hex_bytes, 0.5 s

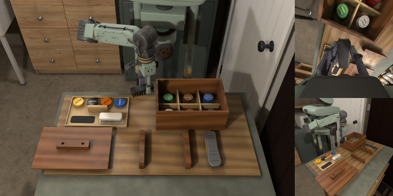R -11 917 945, 1 100 0, 37 0 -93, 34. Base. Camera 1097, -1 72 69, 100 1 0

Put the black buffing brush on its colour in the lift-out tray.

2426D68AC8047F9A29FFF800800800
